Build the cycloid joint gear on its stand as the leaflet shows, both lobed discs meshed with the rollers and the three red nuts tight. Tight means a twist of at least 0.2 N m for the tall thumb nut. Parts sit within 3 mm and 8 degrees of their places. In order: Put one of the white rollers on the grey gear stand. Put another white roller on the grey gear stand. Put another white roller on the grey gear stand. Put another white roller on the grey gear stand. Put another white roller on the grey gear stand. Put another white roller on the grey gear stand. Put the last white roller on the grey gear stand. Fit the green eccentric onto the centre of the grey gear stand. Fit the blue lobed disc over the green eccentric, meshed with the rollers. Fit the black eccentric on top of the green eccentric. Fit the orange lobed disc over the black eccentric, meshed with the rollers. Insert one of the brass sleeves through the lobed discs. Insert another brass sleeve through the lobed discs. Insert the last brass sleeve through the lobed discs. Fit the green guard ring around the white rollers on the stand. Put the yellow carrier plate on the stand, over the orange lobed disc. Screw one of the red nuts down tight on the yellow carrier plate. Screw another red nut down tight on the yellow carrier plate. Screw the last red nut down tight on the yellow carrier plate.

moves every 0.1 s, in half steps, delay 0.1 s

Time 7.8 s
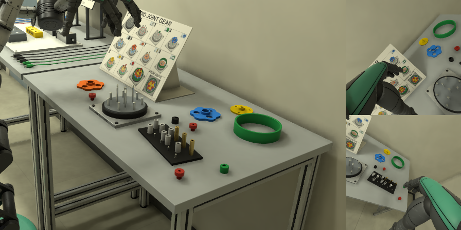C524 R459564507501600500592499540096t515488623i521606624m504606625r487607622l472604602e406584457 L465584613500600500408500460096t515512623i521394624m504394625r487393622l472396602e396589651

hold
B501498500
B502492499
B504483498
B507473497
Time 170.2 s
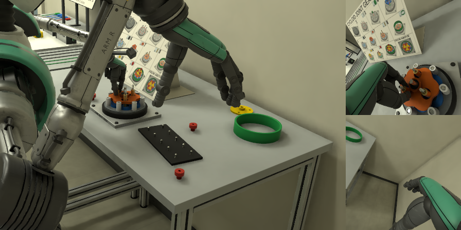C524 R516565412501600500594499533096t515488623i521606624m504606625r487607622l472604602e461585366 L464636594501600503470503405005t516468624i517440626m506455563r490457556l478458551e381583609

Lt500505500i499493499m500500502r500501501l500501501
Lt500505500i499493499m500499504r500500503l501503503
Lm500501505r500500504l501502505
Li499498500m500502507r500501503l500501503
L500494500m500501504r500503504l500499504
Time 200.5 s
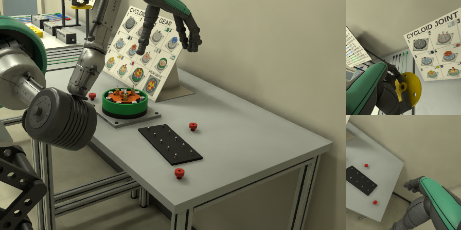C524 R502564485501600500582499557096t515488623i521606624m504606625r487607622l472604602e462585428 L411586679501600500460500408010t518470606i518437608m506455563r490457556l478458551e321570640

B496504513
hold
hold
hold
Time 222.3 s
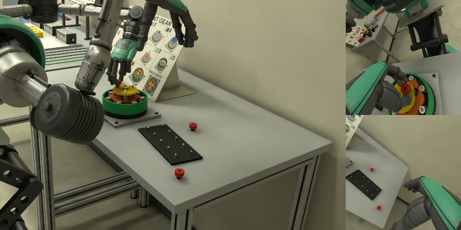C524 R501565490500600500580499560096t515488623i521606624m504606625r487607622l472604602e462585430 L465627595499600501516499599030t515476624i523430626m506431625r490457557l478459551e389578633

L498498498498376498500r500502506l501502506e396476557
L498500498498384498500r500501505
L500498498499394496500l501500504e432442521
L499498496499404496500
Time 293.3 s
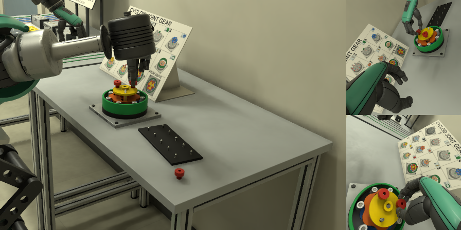C524 R478627595499600500506500600018t514531624i524563625m506564625r490542556l478541551e484559489 L417613639500600500400500509036t515479625i524428626m506428625r490460566l479461559e310578636

R500500498500580498500e495490519
R500500500500584498500e502510524
R500500500500598500500
R500500500500614498500
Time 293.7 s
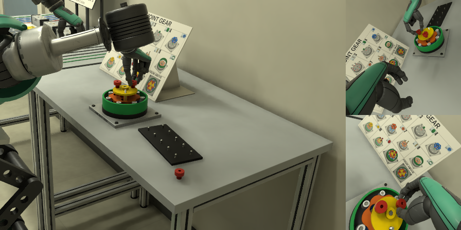C524 R478627595499600501561500579018t514531624i524563625m506564625r490543556l478542551e483558494 L417613639500600500400501509036t515479625i524428626m506428625r490460566l479461559e310578636

R500500500498622498500e469480600
R500498500498624498500
R500498500498626498500
R500500500498626498500e452514607
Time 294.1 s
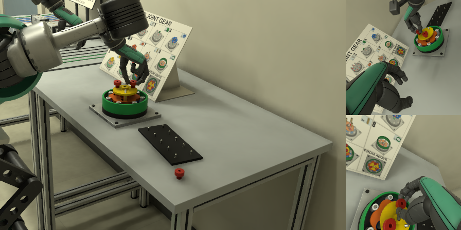C524 R478627595499600502600501505018t514531624i524563625m506564625r490543556l478542551e476557514 L417613639500600500400500509036t515479625i524428626m506428625r490460566l479461559e311578636

R500500500498624498500e447516600
R500498500498624498500
R500498500498624500500
R500498500498614500500
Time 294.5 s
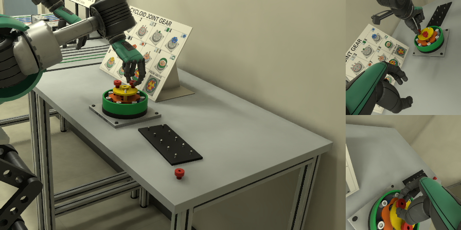C524 R478627596501600502568500426018t515531624i524563625m506564625r490543556l478542551e467563532 L417613639500600500400500509036t515479625i524428626m506428625r490460566l479461559e311578636

R498498498498574500500
R498498498500530500500
hold
hold
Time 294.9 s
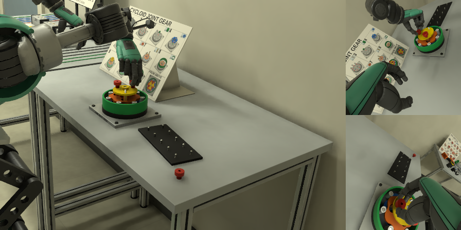C524 R478627596501600501540500408018t515531624i524563625m506564625r490543556l478542551e463567536 L417613639500600500400500509036t515479625i524428626m506428625r490460566l479461559e311578636

R498500498500496500500t501513497i499492498m500494498
R498500498500492500500t500504499i500497499m500498499
R498498498500476500500t500499500i500501500m500501500
R498498500502454500500m500502500e513470478
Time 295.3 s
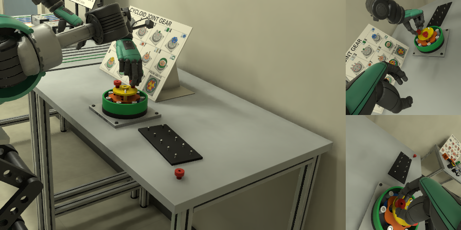C524 R478627596501600501545500411020t516530625i525564626m506564625r490543556l478542551e464567536 L417613639500600500400501509036t515479625i524428626m506428625r490460566l479461559e311578636

R500498500502420500500t499498500i499502500m500502500e520450462
R500498498500394500500t499498500i499502500m500503500
R500498498500380500500t499494500i500505500m500505500r500499501l500499501
R500500498500376500500m500505500r500497503
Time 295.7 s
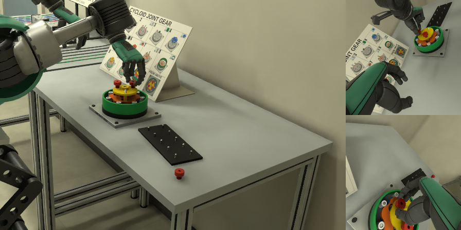C524 R478627596500600501591500458026t515527625i524568626m506568625r490542556l478541551e470558525 L417613639501600500400501509036t515479625i524428626m506428625r490460566l479461559e310578636

R502498498500376500500m500503500r500498506l500499504
R502498498500376500500l500499504e544488398
R502498498502376500500l501499506
R500498498502378500500r500500502e535510393
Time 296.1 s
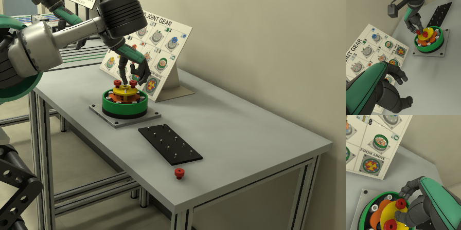C524 R478627595500600500590500543033t515523625i524571626m506571625r490540562l478540556e479555506 L417613639501600500400501509036t515479625i524428626m506428625r490460566l479461559e310578636

R500500498502384500500r500500502l501499504
R502500498502392500500r500500502l500500502e520522422
R504500497500402502500r500500502
R504498499500410502500r500500502
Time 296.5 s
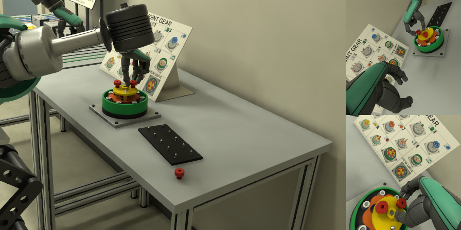C524 R477627595501600500535500594033t515523625i524571626m506571625r490540564l479539559e483559490 L417613638501600500400501509036t515479625i524428626m506428625r490460566l479461559e310577636

R504500501502416502500
R504500501502418502500e510542498
R504500501500418502500
R502500502500418502500
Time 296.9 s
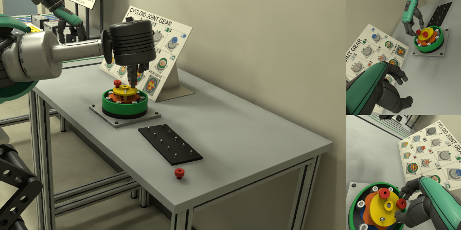C524 R478627595501600500477500597033t515523625i524571626m506571625r490540566l478539560e485568489 L417613638500600500400500509036t515479625i524428626m506428625r490460566l479461559e311578636

R502498502500408502500
R502500500500392502500e494544576
R502500500500380502500
R500500502500376500500
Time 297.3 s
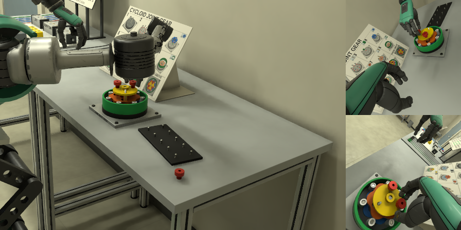C524 R479627595501600501419500558033t515523625i524571626m506571625r490540566l478539560e484577502 L417613638500600500400500509036t515479625i524428626m506428625r490460566l479461559e311578636

R498500502498374500500e447510636
R498500502498374500500
R496498503498406500500
R496500501498454498500
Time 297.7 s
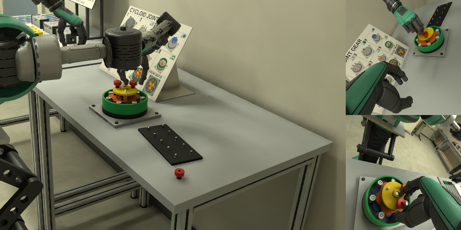C524 R478627596500600501402500481033t515523625i524571626m506571625r490540566l478539560e473579527 L417613639500600500400500509036t515479625i524428626m506428625r490460566l479461559e311578636

R502498498497488496500
hold
hold
Rt500503500i499496500m500499500
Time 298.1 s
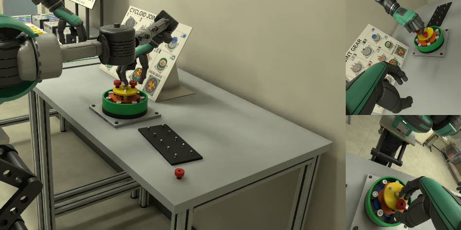C524 R479627595501600501403501476033t515523625i524571626m506571625r490540566l478539560e471579529 L417613638500600500400500509036t515479625i524428626m506428625r490460566l479461559e311578636

Rt500506500i499493500m500495500
Ri500493500
Rt500505500i500493499m500495500
Rt500505500i500493499m500495500
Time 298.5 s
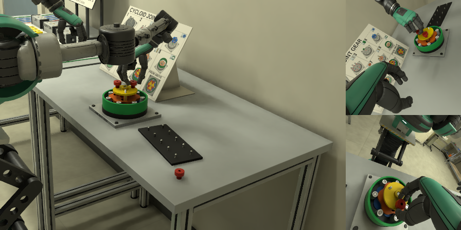C524 R479627595501600500403501476022t515528625i524564626m506566625r490540566l478539560e471579529 L417613639501600500400501509036t515479625i524428626m506428625r490460566l479461559e310578636

Rt500500499i500498499m500495500
Rt501503499i500498499m500499500
Rt501510497i499495498m500498498r500500499l500500499
Rt502515496i499493498m500496497r500500497l501500497
Rm500495498
Rr500500497
